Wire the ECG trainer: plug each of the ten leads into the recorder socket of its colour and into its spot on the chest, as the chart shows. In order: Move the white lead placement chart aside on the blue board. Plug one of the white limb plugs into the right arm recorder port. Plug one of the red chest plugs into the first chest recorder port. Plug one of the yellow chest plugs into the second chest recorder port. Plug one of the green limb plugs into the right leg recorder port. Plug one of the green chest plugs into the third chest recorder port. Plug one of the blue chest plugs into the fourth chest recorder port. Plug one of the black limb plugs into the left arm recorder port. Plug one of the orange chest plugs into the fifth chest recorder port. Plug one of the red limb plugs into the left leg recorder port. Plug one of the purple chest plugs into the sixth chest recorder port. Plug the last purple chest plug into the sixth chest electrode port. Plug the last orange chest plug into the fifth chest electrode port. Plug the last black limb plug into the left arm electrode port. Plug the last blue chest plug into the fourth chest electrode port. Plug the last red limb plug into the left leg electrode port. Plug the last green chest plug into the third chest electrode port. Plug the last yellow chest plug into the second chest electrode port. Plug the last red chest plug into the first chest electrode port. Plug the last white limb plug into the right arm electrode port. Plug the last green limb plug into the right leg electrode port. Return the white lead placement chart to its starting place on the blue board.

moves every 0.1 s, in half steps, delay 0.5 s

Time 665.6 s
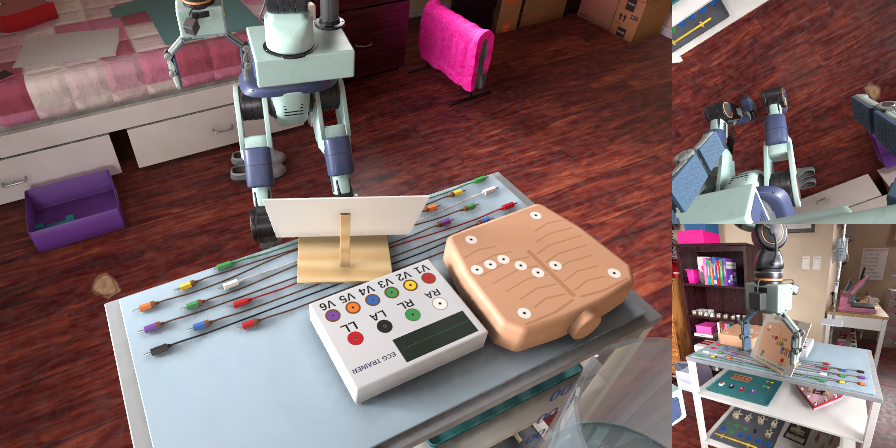C544 R429653522501600500403501477138e462537589

hold
R500494500
R500482500e500482500
R500466500e500464500
R500454500e500456502
R500450500e499458506
R500454500e500460502
R500460500e500460498
R500464500e500460496
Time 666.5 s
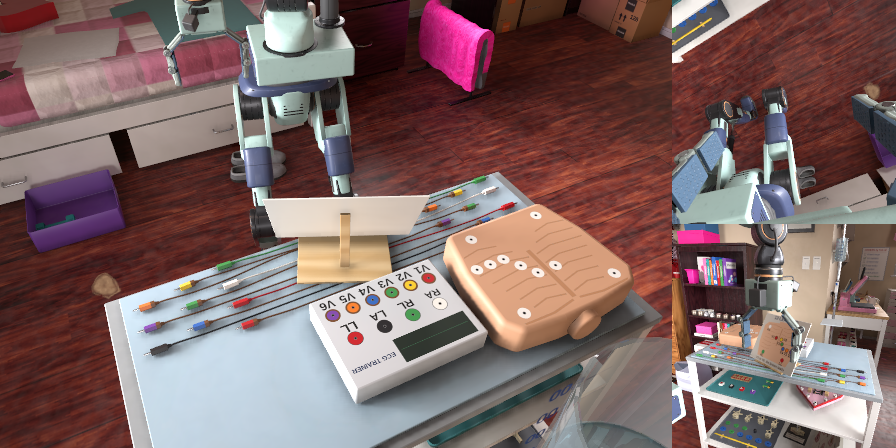C544 R429650522500600500403500477138e462535590

R500472500e501460492
Re501476492
hold
R500500500
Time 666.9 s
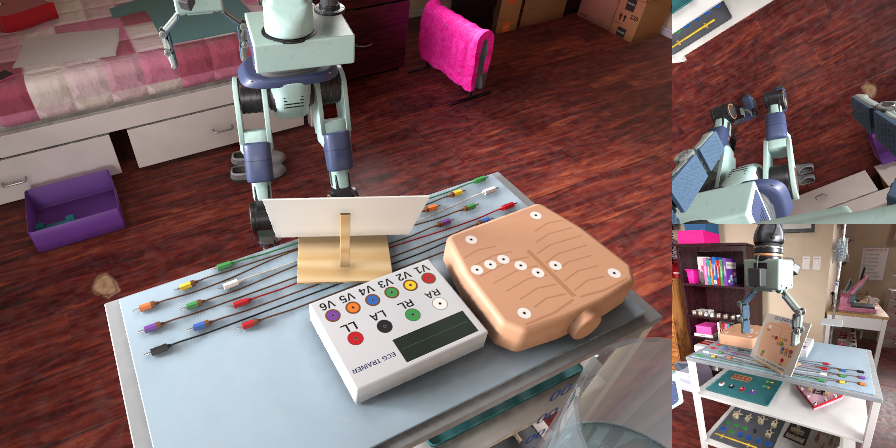C544 R429639522501600500403501477138e462526591

hold
hold
B501500501
B507503506
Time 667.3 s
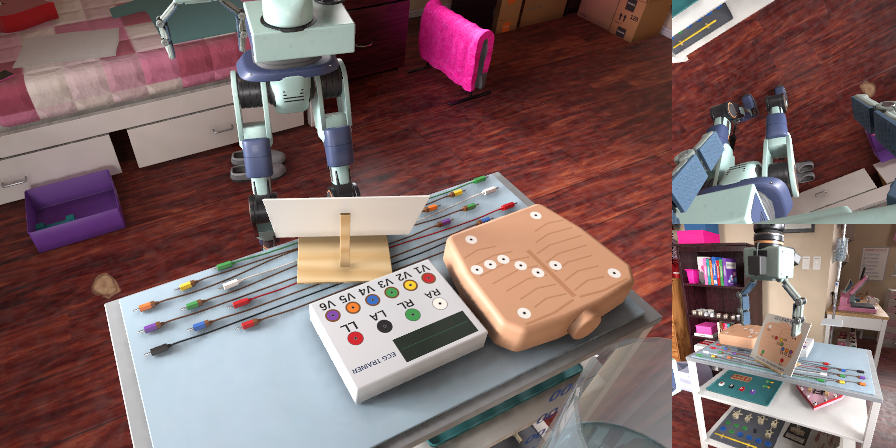C544 R429635523501600500403501477138e462519589

B519509514
B533515524
B544520533
B550524539
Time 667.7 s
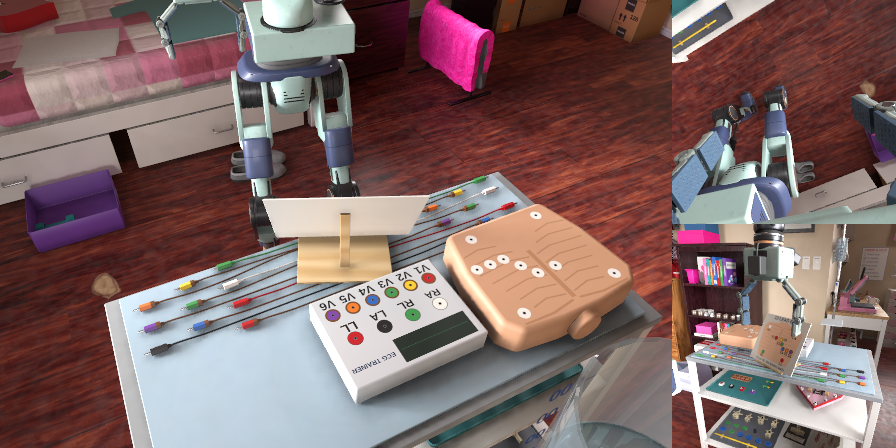C544 R429635522501600500403501477138e462519589

B552525540
B551525539
B546522534
B536517527
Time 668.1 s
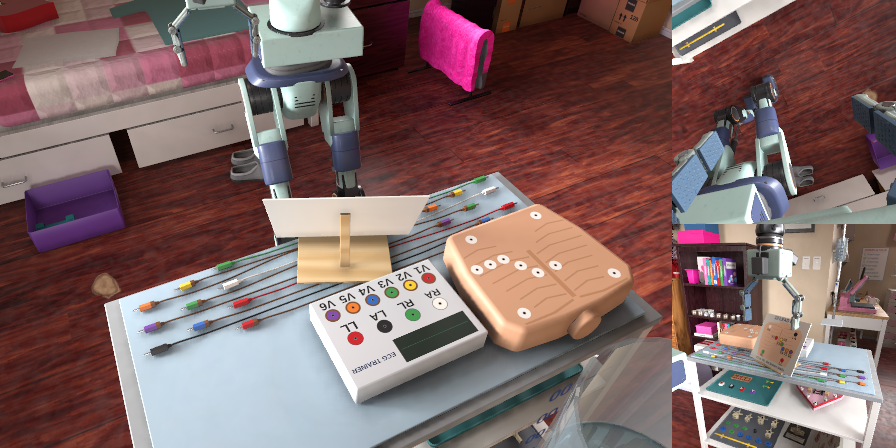C544 R439635512501600500404501472138e468519583

B523511518
B510504508
hold
hold
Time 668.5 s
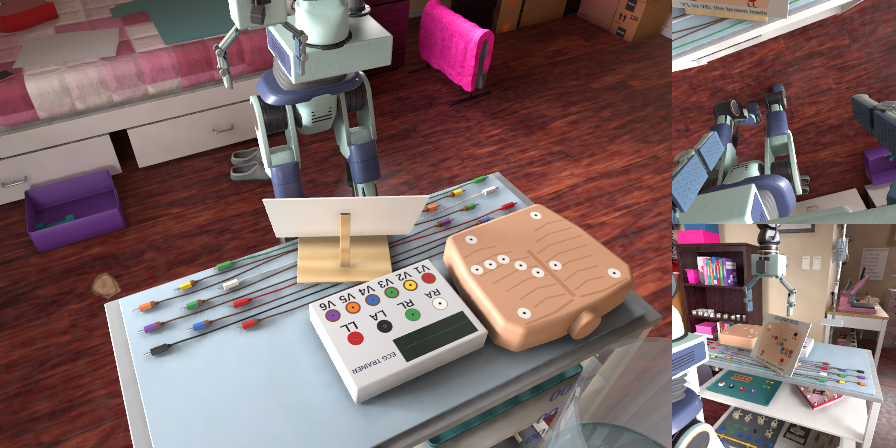C544 R467635491500600500408501460138e486519565

hold
hold
hold
hold
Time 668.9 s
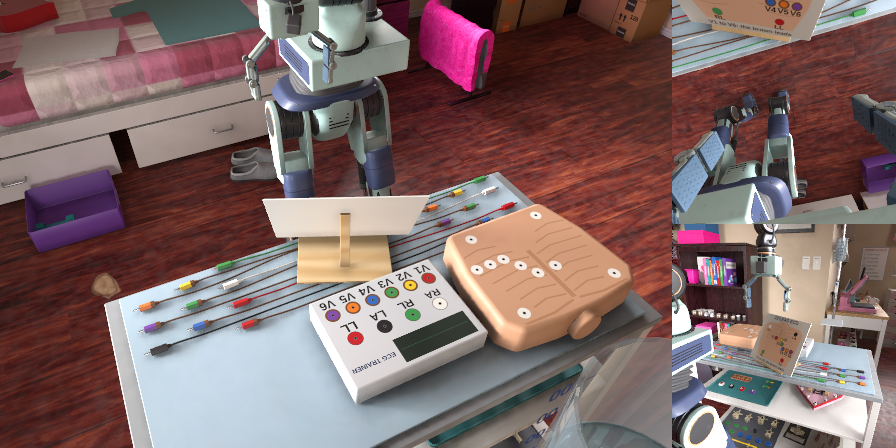C544 R478635483500600500410500456138e496519556

R510502476503492497475
R519506452504484493460
R529512429507476490460
R532512420509472486460
R532512418509470484460
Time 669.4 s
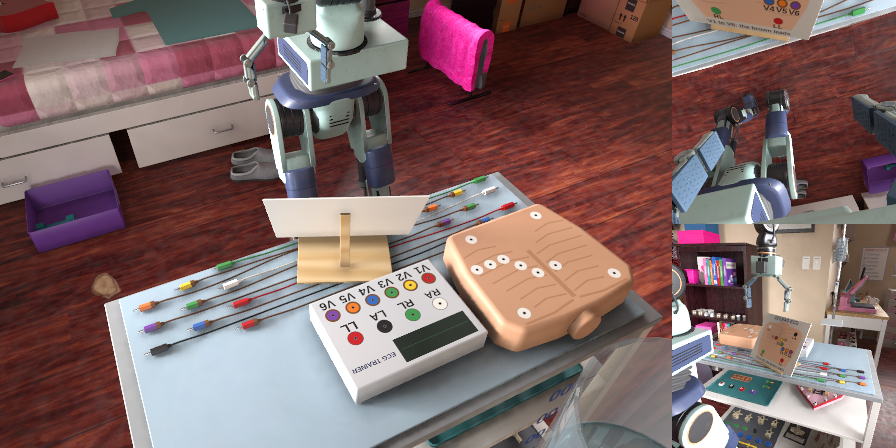C544 R477635484501600500410501456138e496519556

R532514420507468483460
R529514427507470485460
R526512433509470486460
R524512436509470486464
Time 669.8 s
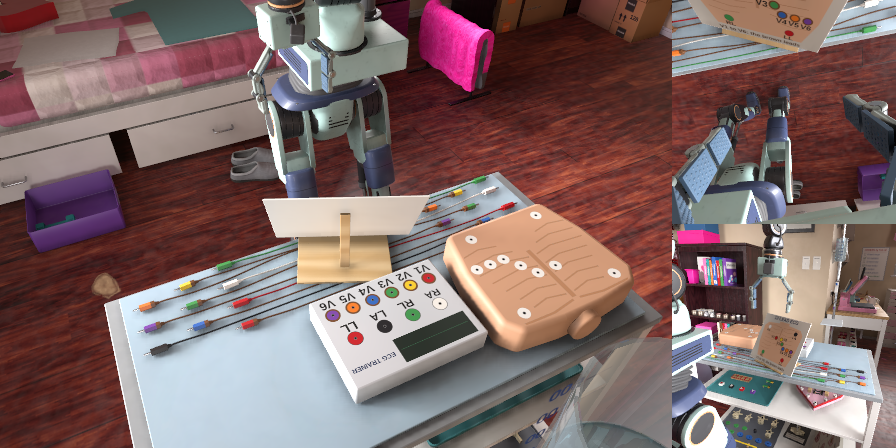C544 R481636475505600504415506447119e499520544

R523514440507470483474
R522514444507470483500
R521512446507470485500
R521512448509468486500
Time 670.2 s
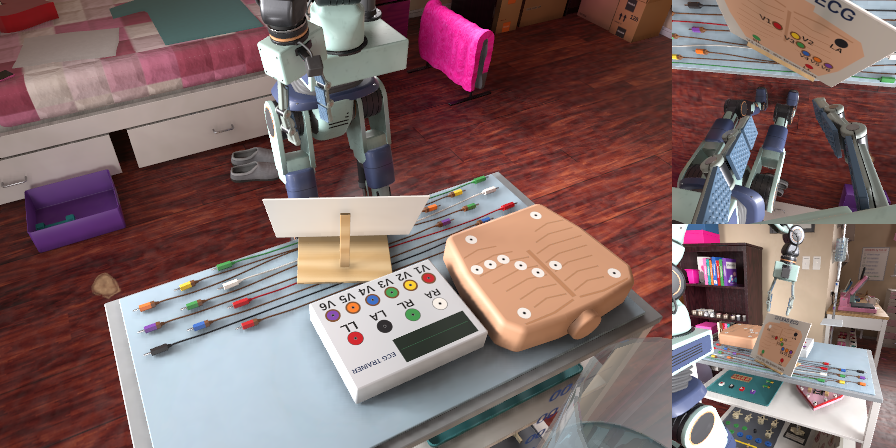C544 R488639458514598513431520430061e502528522

R518514449509470486500
R518516449509470486500
R518514451507470485500
R519514452507470483500
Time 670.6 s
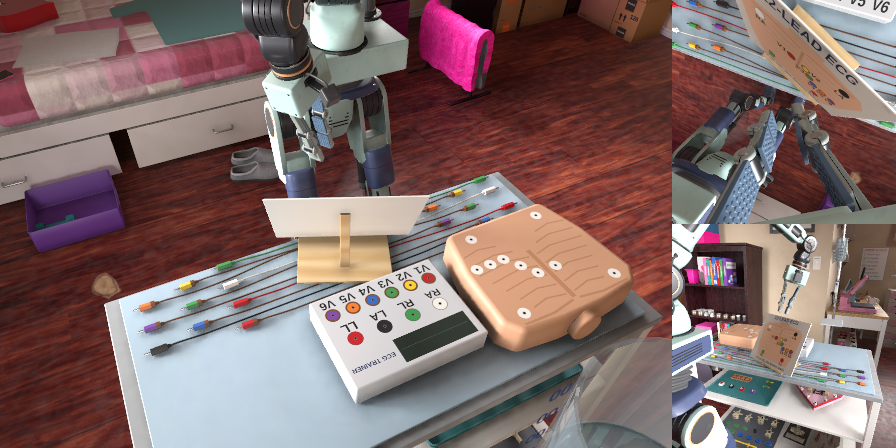C544 R493641444521595525452532418021e500539504

R519514454507472485500
R515516461506476489500
R512514475505484491500
R506508489
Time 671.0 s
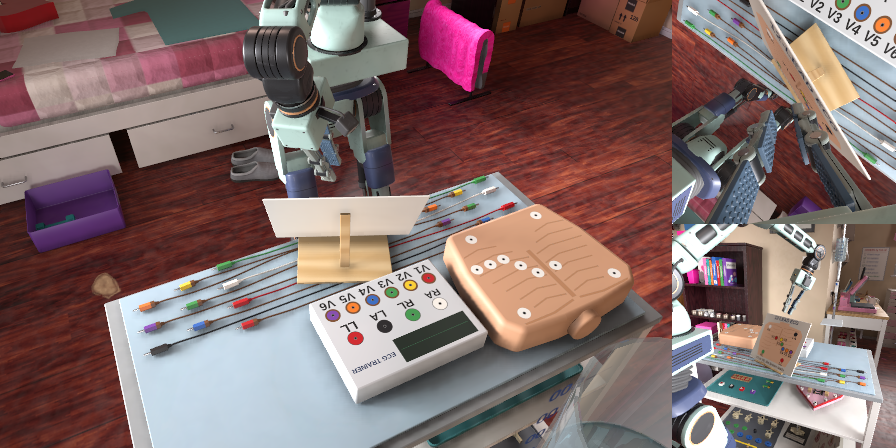C544 R497644433524590537476542412021e497554490

R501504496501498498500
hold
hold
R507516513500502500518
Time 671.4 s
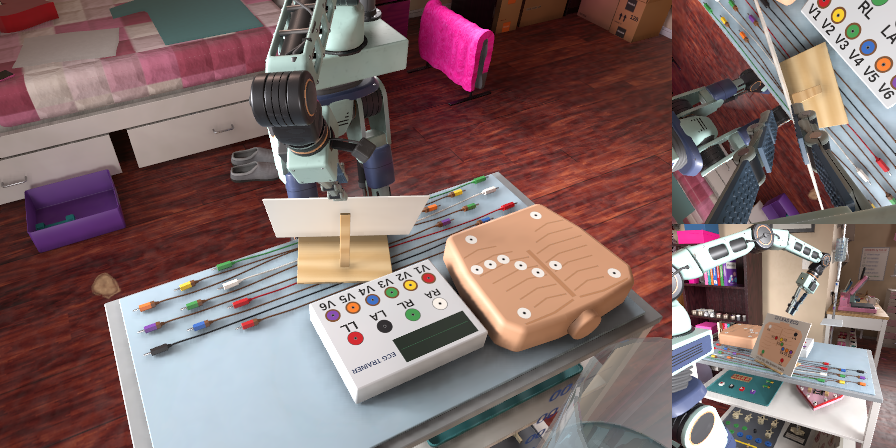C544 R501647423524585547500548412021e495576477

R514534530498502499519
R516544535
R516546530
R514544523
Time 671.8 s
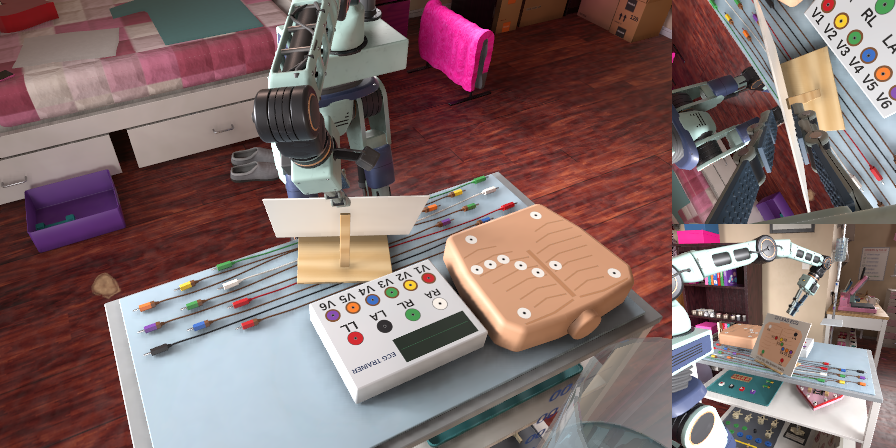C544 R502649422524584549504549413021e494583475

R510538520
R507522513
hold
R500500500
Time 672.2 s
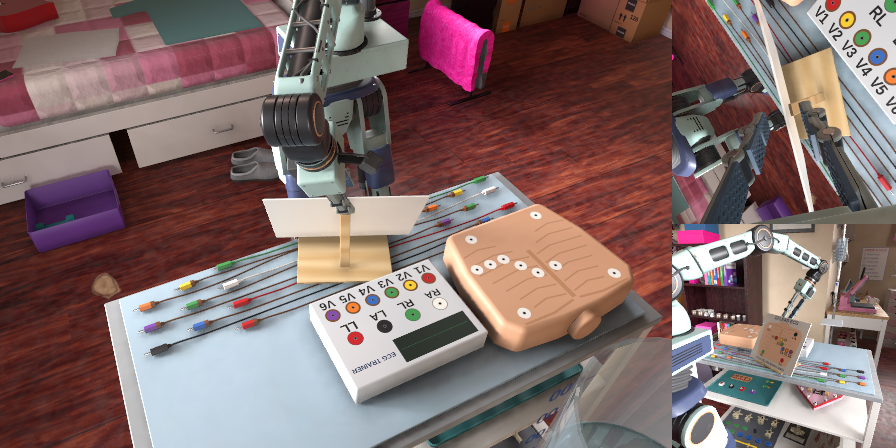C544 R504655427525584548504549413040e496575478

R500500500499500502460
hold
hold
hold
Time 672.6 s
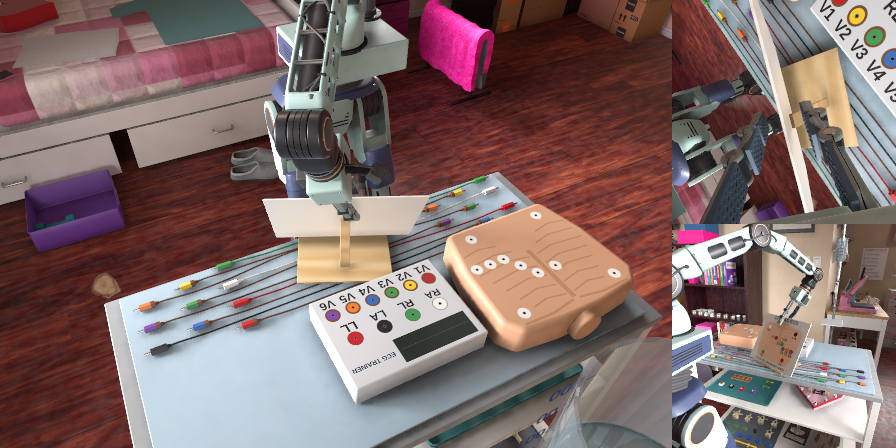C544 R506663431525584548504549413040e498572479

hold
hold
hold
hold
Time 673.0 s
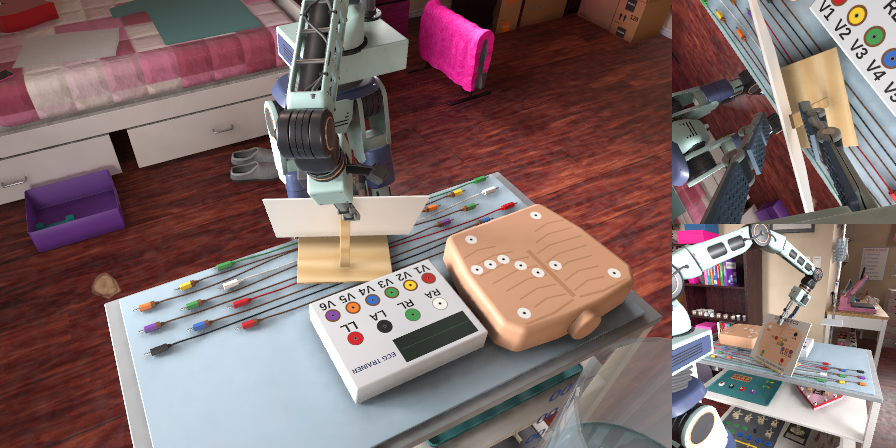C544 R507663431524585548503548413033e498571479

hold
hold
R500478500
R498456499
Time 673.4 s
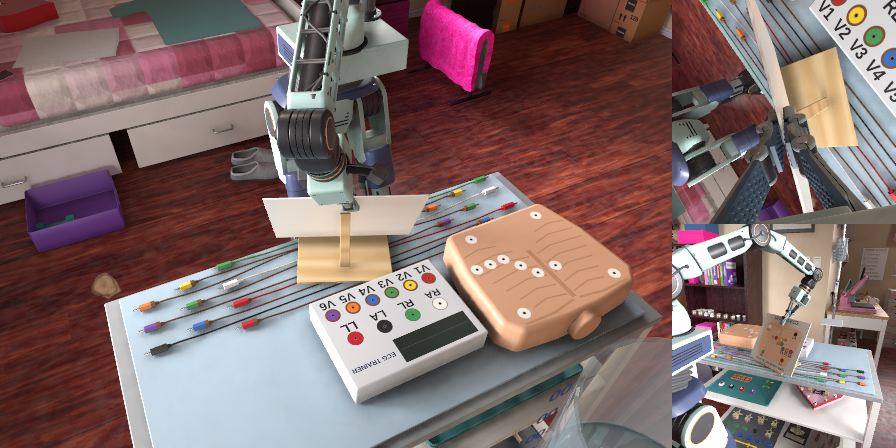C544 R507663431524585548503548413002e498571479

R498442499
R495442496503504499500
R485450483503516499500
R474460471502528501500
R467476464500534500500
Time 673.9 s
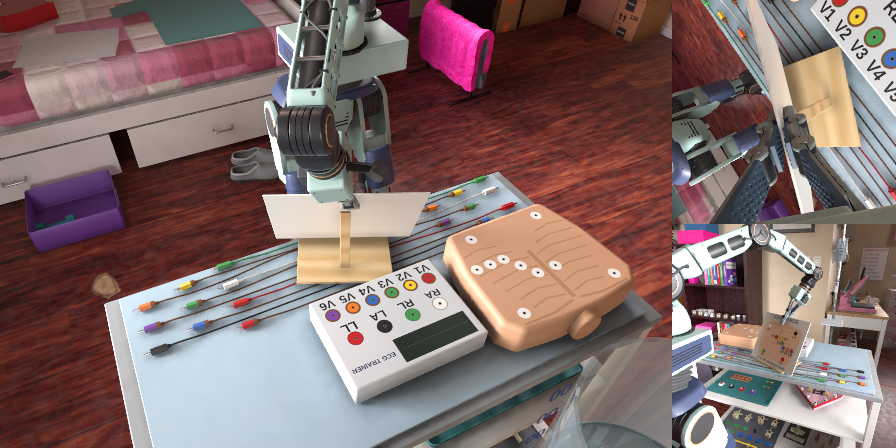C544 R507660431524585547503548412002e498571480

R466490462500536500500
R465498459500538500500
R465498459500538500500
R464496461500538500500
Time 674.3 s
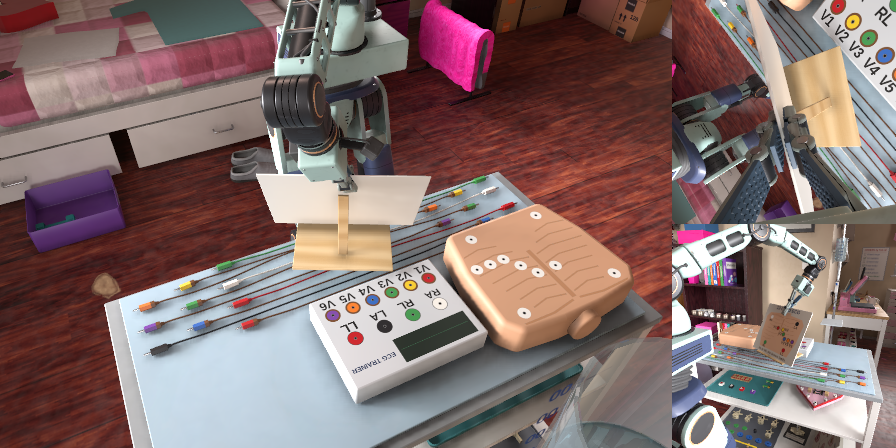C544 R504649429528584546496549413002e496568481

R465496464500538500500
R467498466500538500500
R467498466500538500500
R468498467502538501500
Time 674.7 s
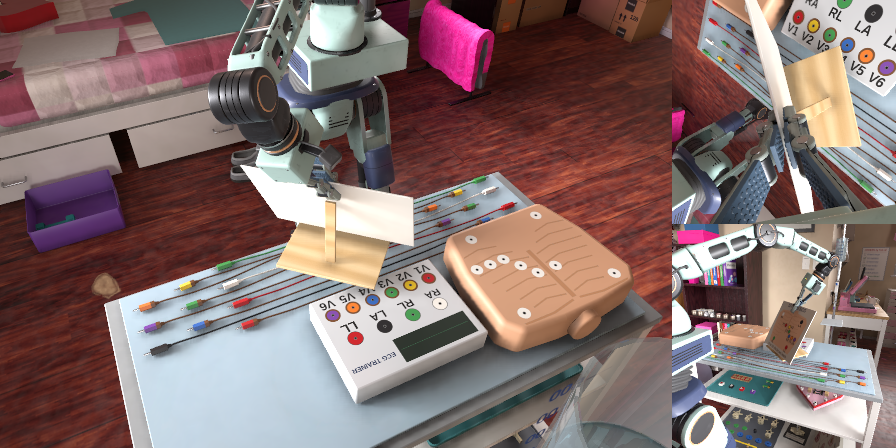C544 R497647420540584536472549417002e488572480

R470498468502538501500
R470498468500538500500
R472496470500538500500e494490506
R472496470500538500500e496488507
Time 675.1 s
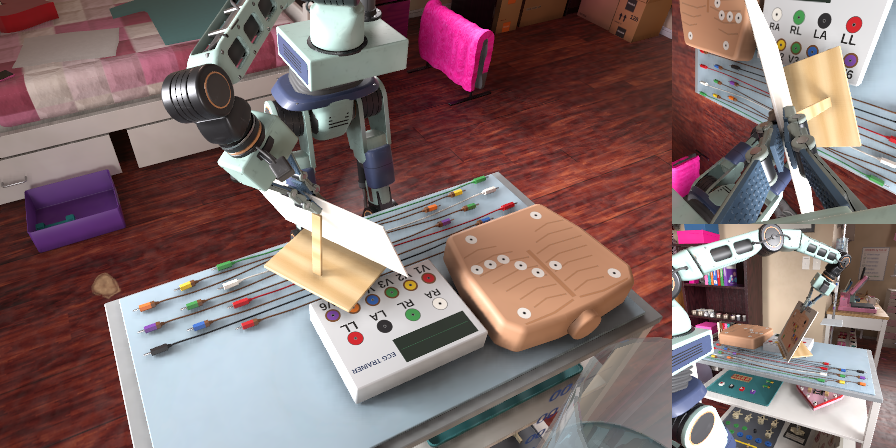C544 R489646412549584523450549428002e481576479

R474498471500538500500
R473498473500538500500
R473496473500538500500
R476496471502536501500
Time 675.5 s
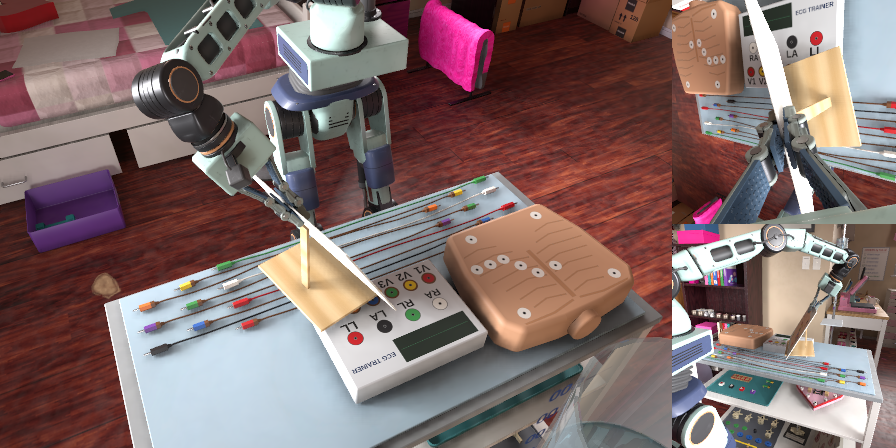C544 R483646404553584508431549446002e476577480

R477498472502538501500
R477500472500538500500
R479496472500538500500
R482496471500538500500
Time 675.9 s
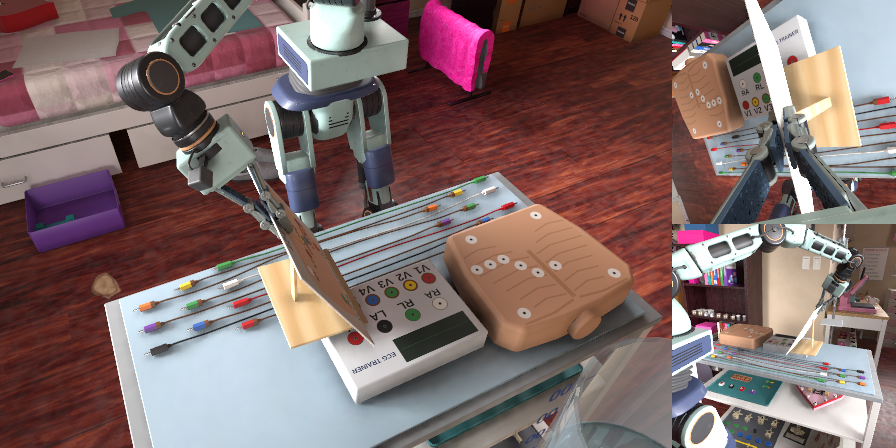C544 R477646398554584492419549468002e475573482

R484498470500538500500
R486498472500538500500
R483498474500538500500
R486496472501536498500
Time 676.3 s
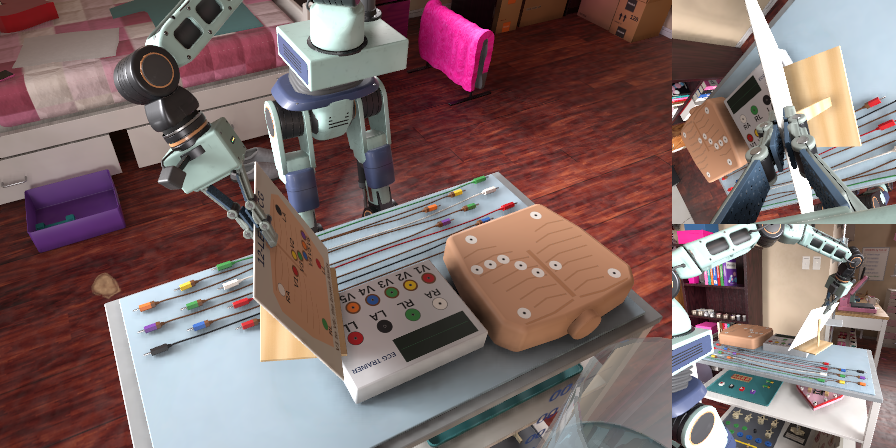C544 R472646391549584478413549493002e475569484

R484498472501536498500
R486500470500538500500
R488498471498538499500
R490496472498538499500
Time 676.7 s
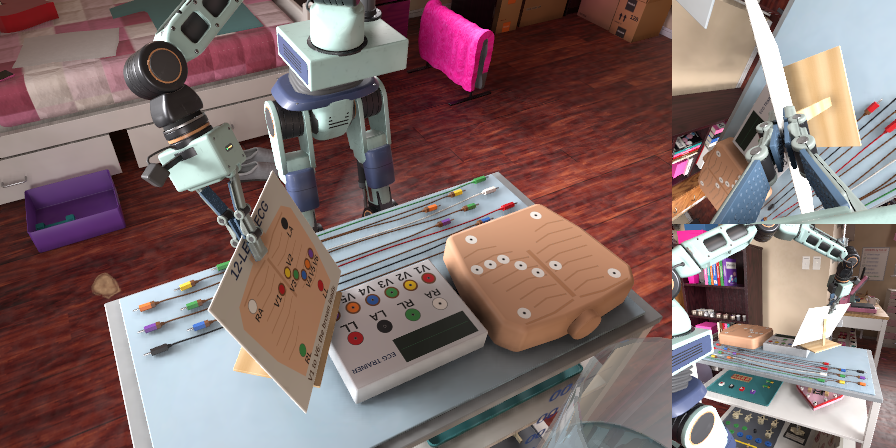C544 R468646385540585464414548518002e478565486

R489498469500538500500
R493500468501538498500
R494500467500538500500
R492498466498538499500
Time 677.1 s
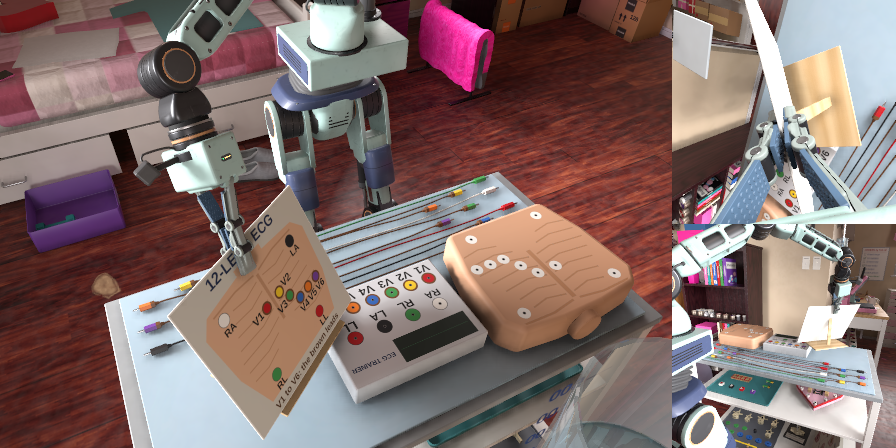C544 R465646378528585455423548542002e482563486

R494498467498538499500
R494500465498538499500
R497500463498538499500
R497502463498538499500
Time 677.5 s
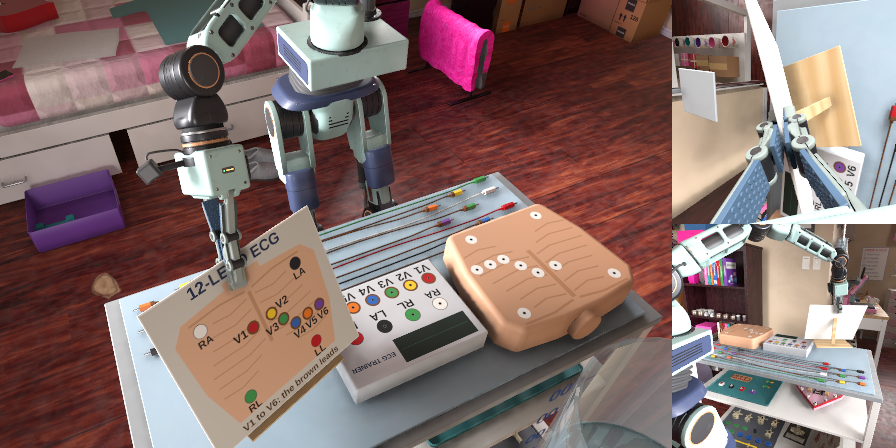C544 R463647372514585449439548563002e489563485

R495508463498536499500
R497524470498528499500
R498542479498520499500
R499548489
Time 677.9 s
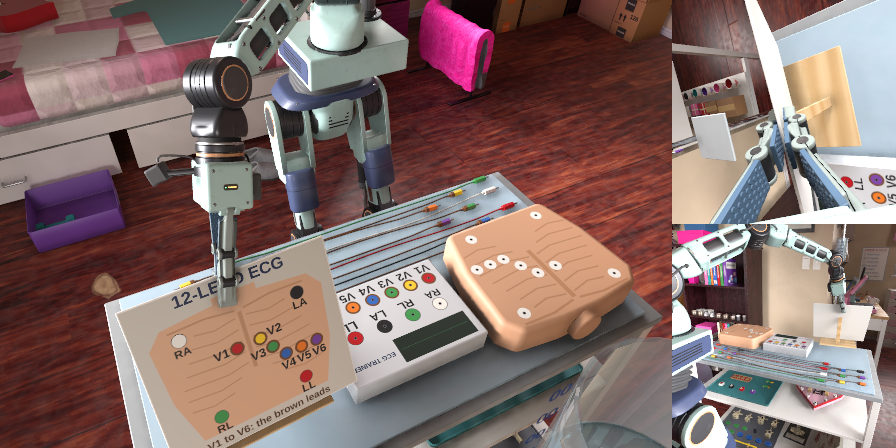C544 R462647364498585447459548577002e496568481

R499546497498504499500
R499536502
R502524501
R500518500
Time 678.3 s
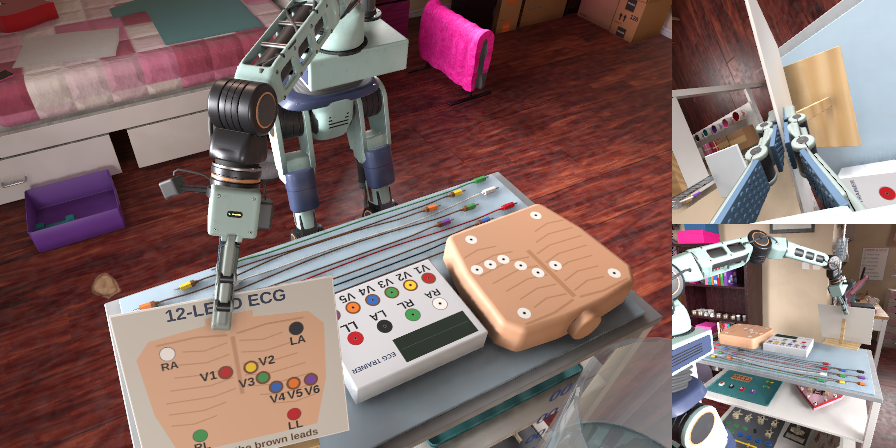C544 R461651357485585449478548585002e500580476

R497514501
R499508502
R502504501498500499500
hold
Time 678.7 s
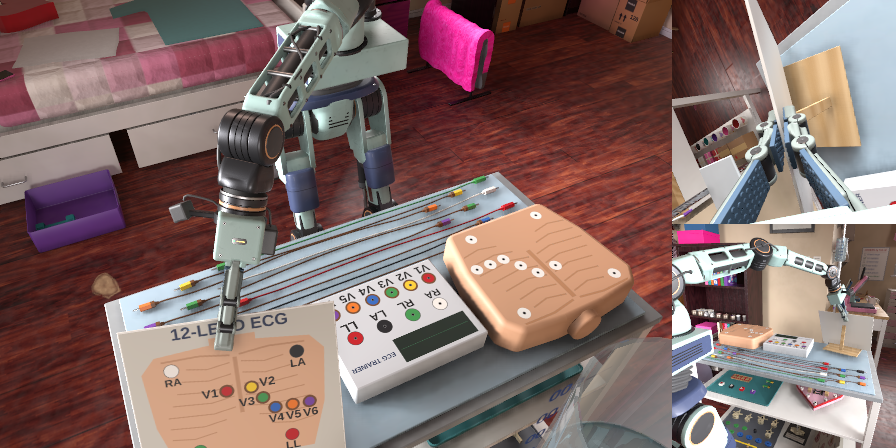C544 R461660356484584449481548586002e500586474

hold
R500502500502500501530
hold
hold
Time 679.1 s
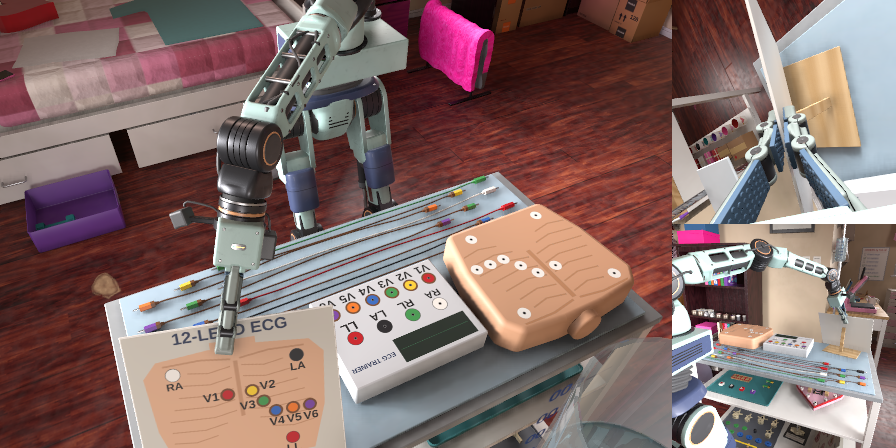C544 R461663356484584448482549585002e500587474

hold
hold
hold
hold
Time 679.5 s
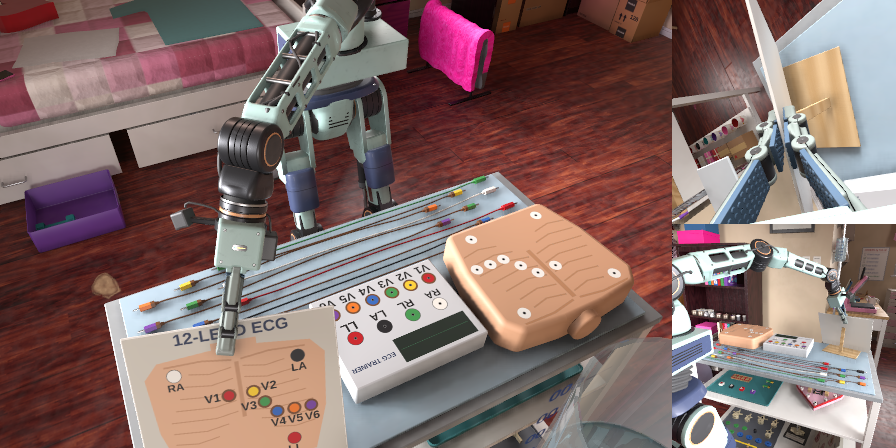C544 R461663356485584449482549586006e500587474

hold
hold
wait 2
R497500501
hold
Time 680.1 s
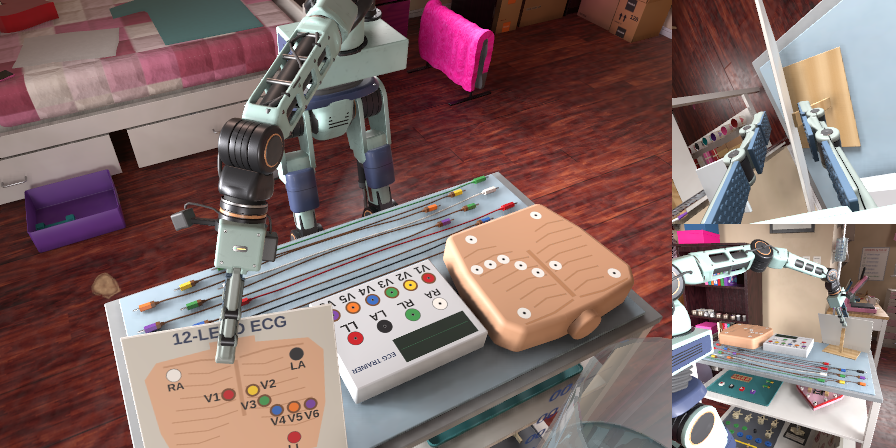C544 R461663356484584449482548586036e500588474

R500498500
hold
R501496503
R504478514e522472511
R510452528e536444520
R513430546498504499500
R513422559499510497497
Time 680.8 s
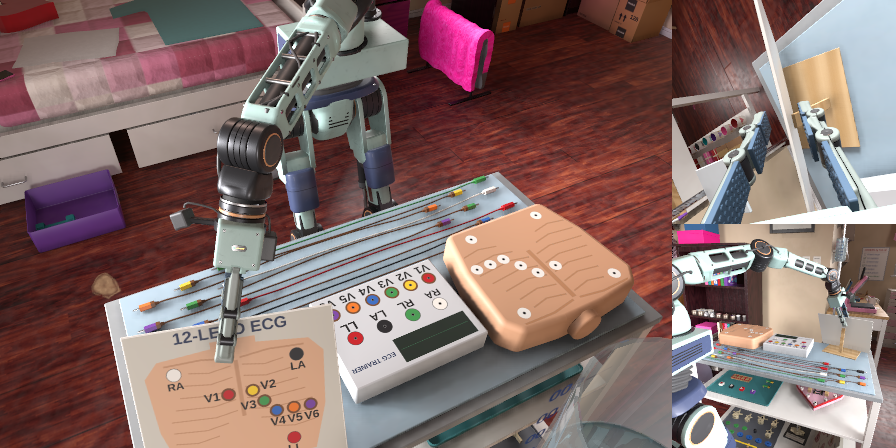C544 R461663356484584449482548586036e500588474

R511438558500522494500
R505462550501532490496
R502486540501536490500
R499494535501538490500
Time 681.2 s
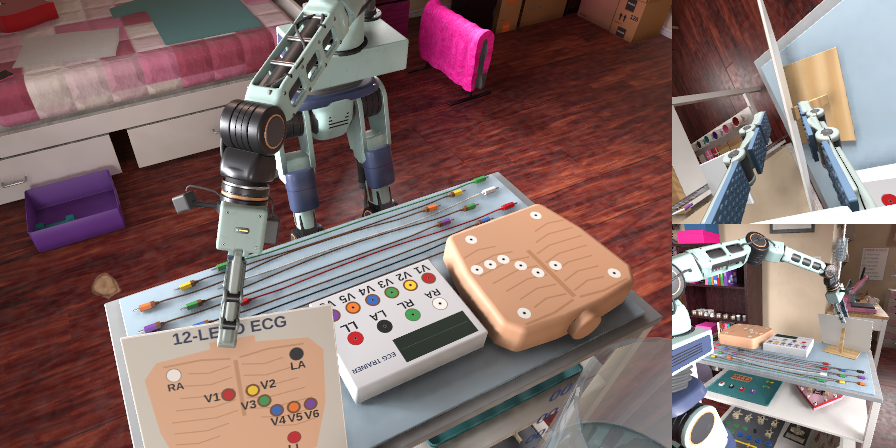C544 R462656361484584448482549585036e504581476

R498498533499538489500
R499502531499536491497
R499502531499536491500
R499502531499536489500
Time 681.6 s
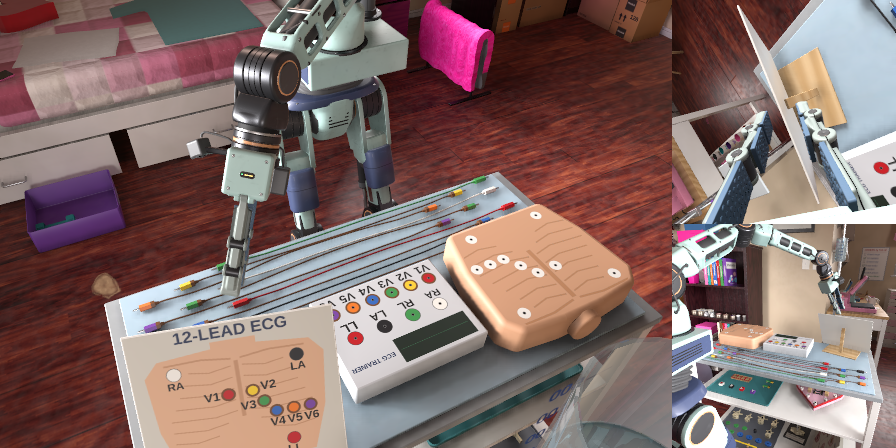C544 R464645372480584450500551586032e514566484

R499502531497536489500
R498504533497536491497
R500506532497536491500
R500508532495536490500
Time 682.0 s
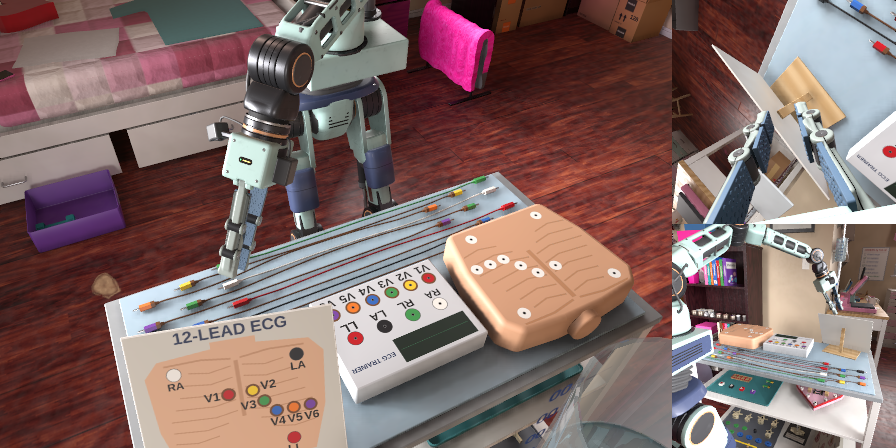C544 R464644379473586456527551582029e521564486

R498512533492536491500
R500514534490534491497e532508510
R500516532490534491500
R499516531488534490500
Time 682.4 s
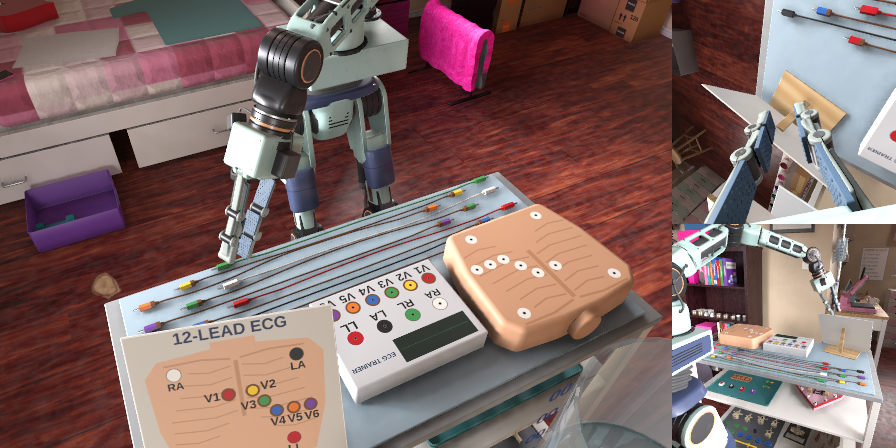C544 R463645386469587461552549570026e527565488

R500520532486534491500
R500522534486532491500
R500524534483532493500
R500526532483534493500
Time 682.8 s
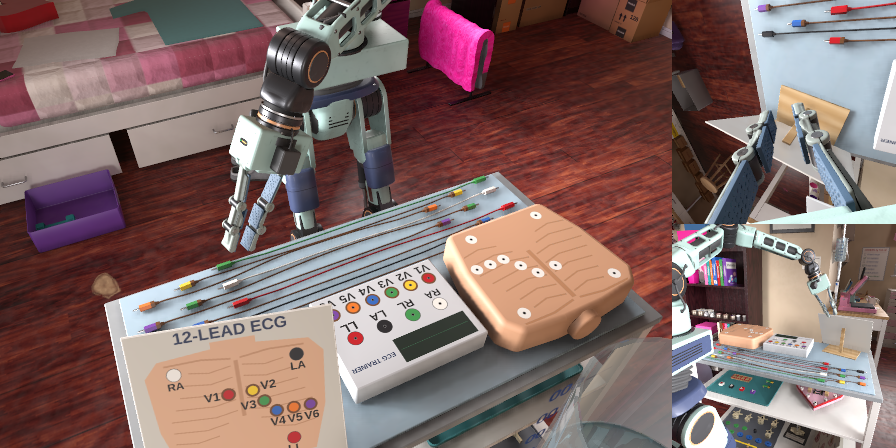C544 R463647393466587464572549550023e533566490

R502528532483532493500
R502530532482532492500
R500530532481532494500
R500532532480530496500
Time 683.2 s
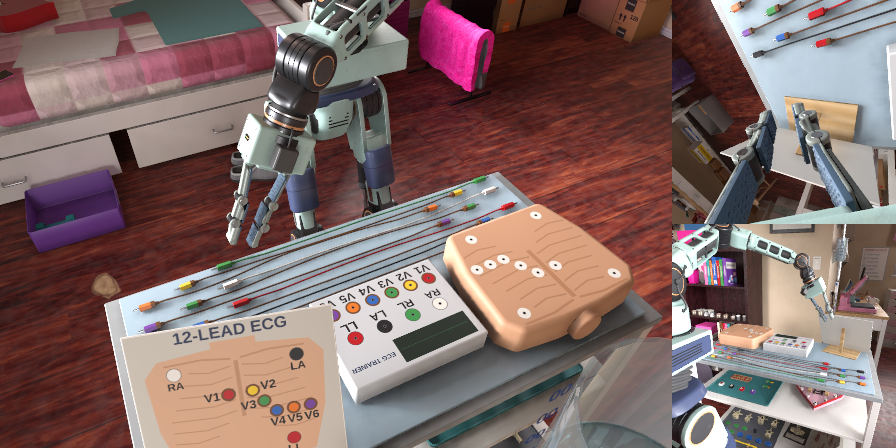C544 R463652400463586464585547525023e539567492

R501532530478530495500
R501534530478530495500
R503536530478530495500
R502536532478530495500
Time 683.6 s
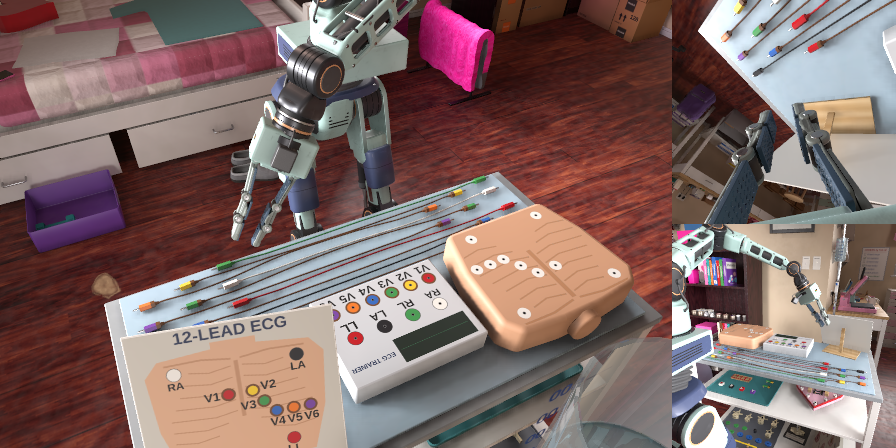C544 R463658408459583462590543497023e545568496

R502536532478530497500
R501538530478528497500e529530509
R501538530478528497500e525530508
R500536532478530497500e523530507
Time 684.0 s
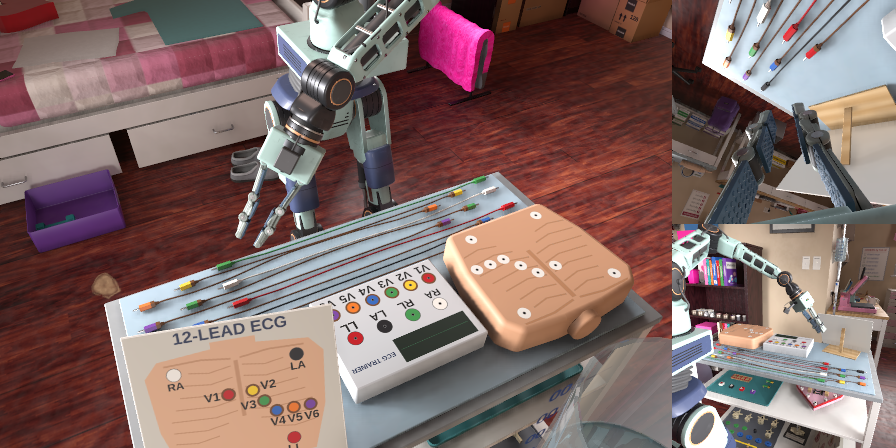C544 R463665414452578459588538470023e551571498

R502536532477530495500e525534508
R501538530477530495500e518532504
R499542529478528497500e494504492
R497548529478528497500e497514491
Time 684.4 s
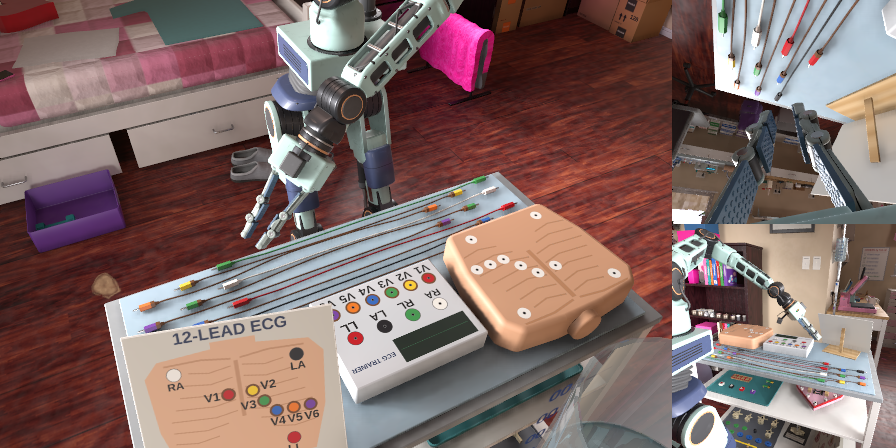C544 R463673421445572457579528445023e557576501

R494566525480528496500e516566495
R490582520482524496500
R487578508490514499500
R488558498496504499500
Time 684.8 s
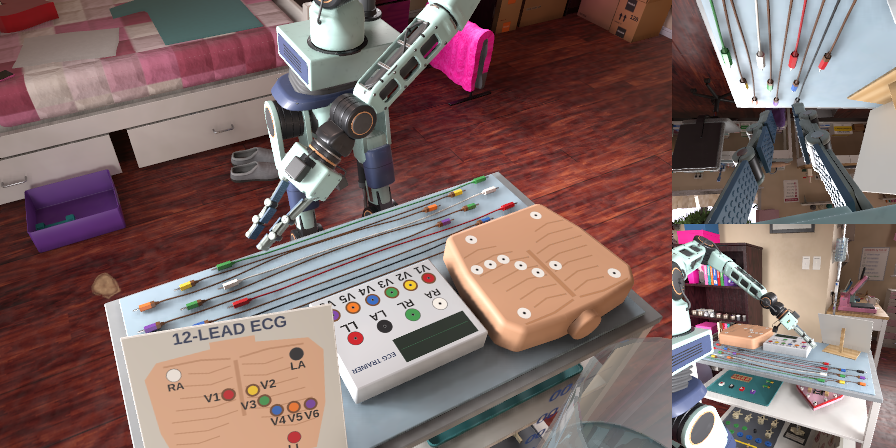C544 R464681427438566458565514425023e562582502

R494532498
hold
R501498498500500500500
hold
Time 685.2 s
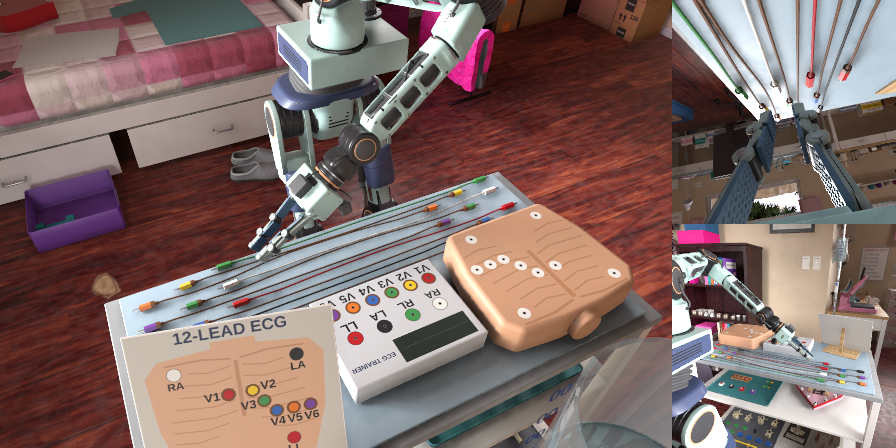C544 R462696432431562461550501413023e564594500

hold
R480508491
R457516482e482538478
R441524475e465544466
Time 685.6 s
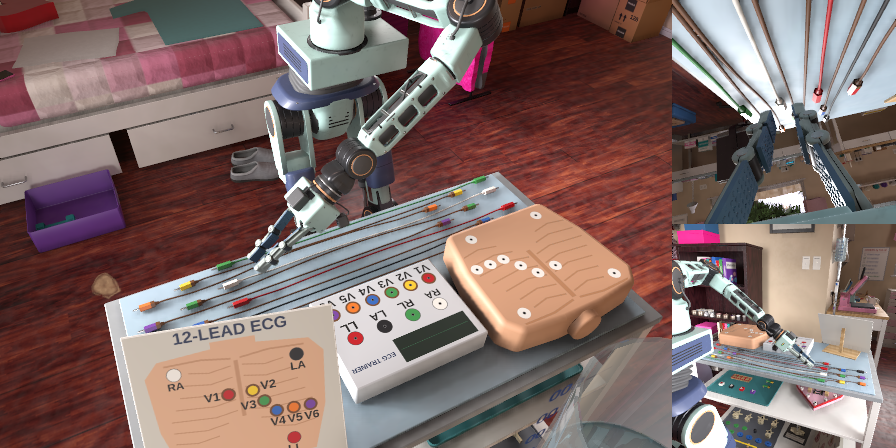C544 R461701432431561461549500413023e565605500

R439528472
R456534480
R478534489
R494520498
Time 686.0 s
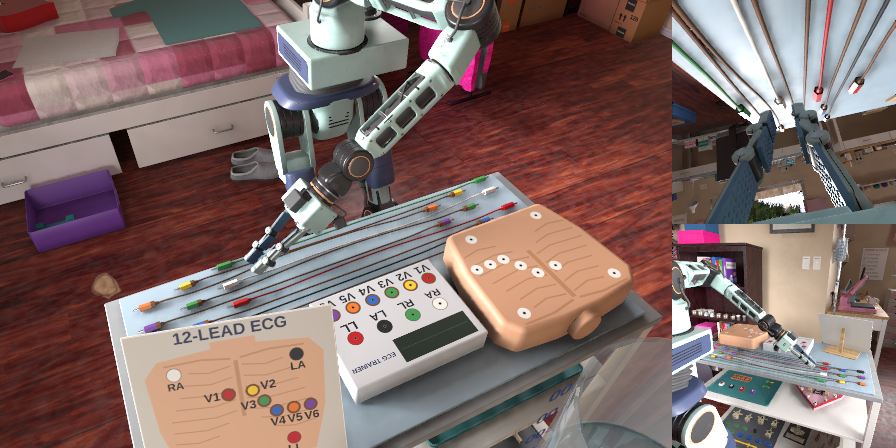C544 R458702431431561462549500413023e564606499

hold
R498514499
hold
hold
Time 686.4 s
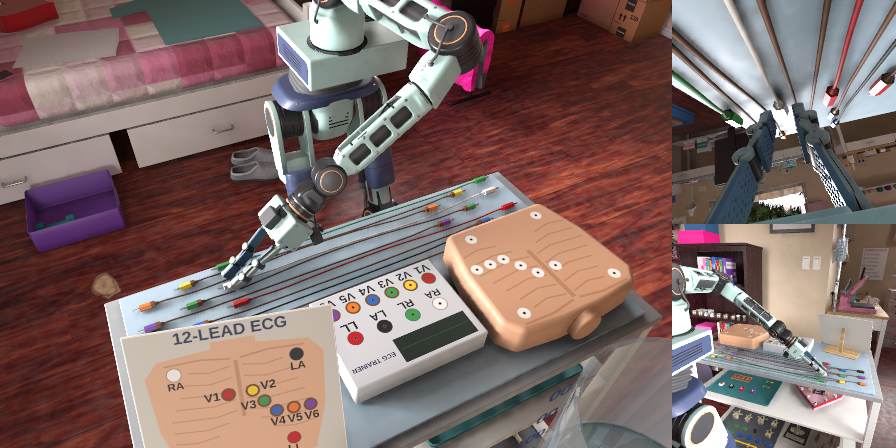C544 R447709426431562462549501413023e556615492

R500510500
R502506501501500498477
hold
R501506503
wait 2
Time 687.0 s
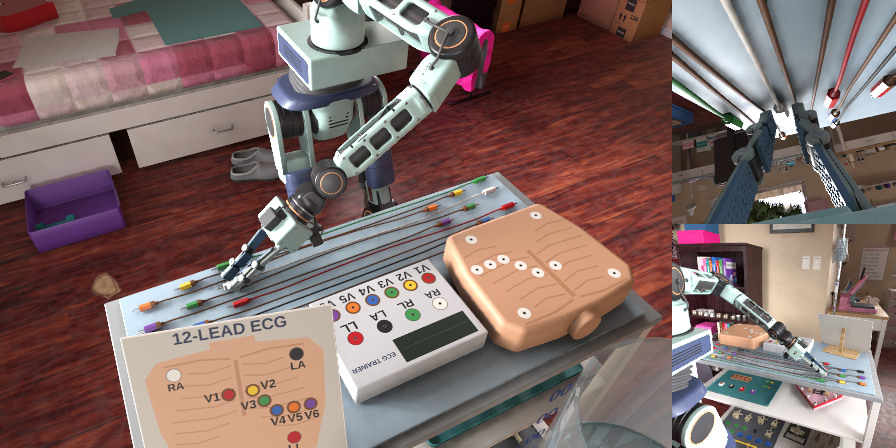C544 R447709426431561461549500413023e556617492

hold
hold
hold
R500500506503500499510
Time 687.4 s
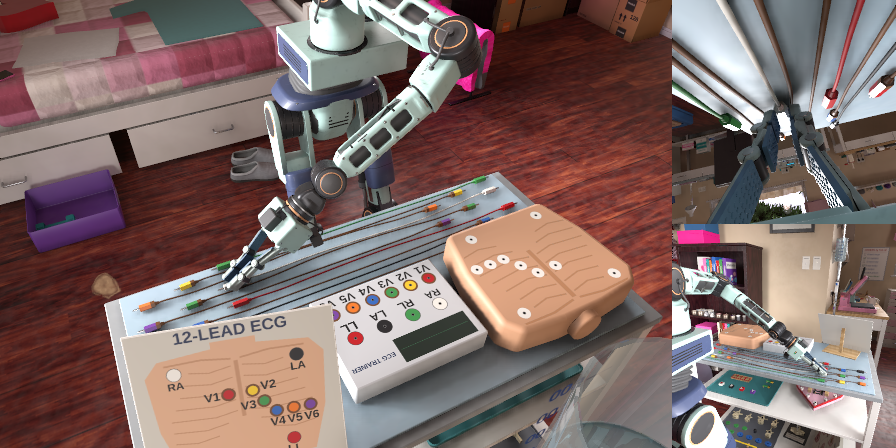C544 R447709425431561461549499413014e556617492

R500498506503500499508
R501498504
R502498501502500501500
R504498501
R505500504
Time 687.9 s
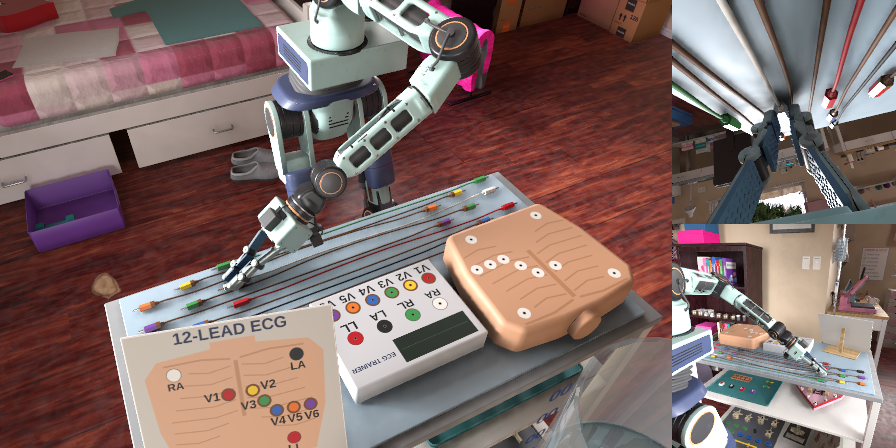C544 R447709425431561461549499413013e557618493

R505504504
R502508501
hold
R500506500
